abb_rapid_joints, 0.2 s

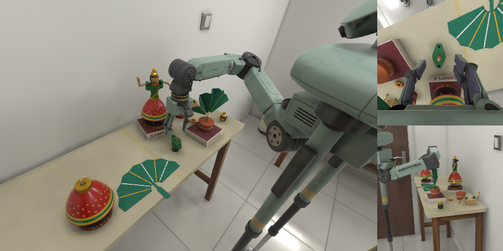R joints 17 107 -77 121 -69 92 -77, 495 290 915, 0 1 -100, -6 100 1, 64. Torso joints 602. Base. Camera -19 547 1377, 68 -41 -60, -44 -89 11
MoveAbsJ [16.7,106.9,-76.8,120.6,-69.1,91.9,-77.2], vmax, fine, tool0;
g_MoveTo 64.1;
Set_torso [602.3];
Set_base [0.0,0.0,0.0];

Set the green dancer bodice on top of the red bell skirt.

MoveAbsJ [17.0,106.5,-77.8,121.1,-70.0,91.5,-76.9], vmax, fine, tool0;
